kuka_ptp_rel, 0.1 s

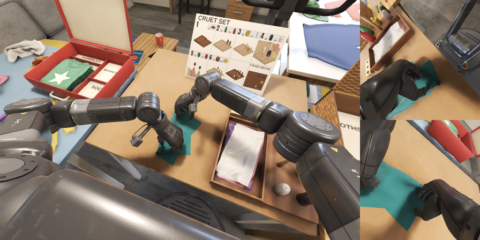R joints 70 -5 -88 55 84 -57 -29, 468 148 23, -4 -17 -98, 7 98 -18, 30, tips 15 24 124, 21 69 125, 4 70 125, -13 70 122, -28 72 109. L joints 45 55 -69 123 68 -69 -32, 304 172 26, 4 27 -96, 5 96 27, 30, tips 15 -24 125, 21 -69 126, 4 -69 125, -13 -70 122, -28 -72 109. Torso joints 291. Base. Head 20 54. Camera 80 27 608, 51 20 -84, 34 -94 -1

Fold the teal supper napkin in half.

R: PTP_REL {A1 -0.14, A2 0.02, A3 0.02, A4 -0.17, A5 0.00, A6 0.08, A7 -0.22}
R: GRIP(30.3)
L: PTP_REL {A1 -0.05, A2 -0.10, A3 -0.04, A4 -0.17, A5 -0.08, A6 0.06, A7 -0.06}
L: GRIP(30.1)
